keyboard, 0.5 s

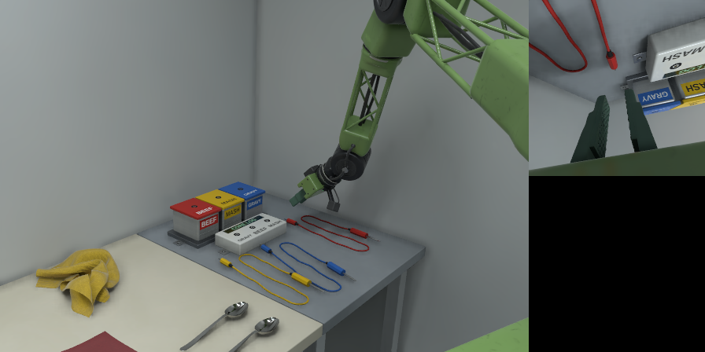R 103 593 1447, -52 71 48, -68 0 -74, 23. Base. Camera 662, 1 34 94, 100 -3 0

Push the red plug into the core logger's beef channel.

> a8 f55 w3 e1
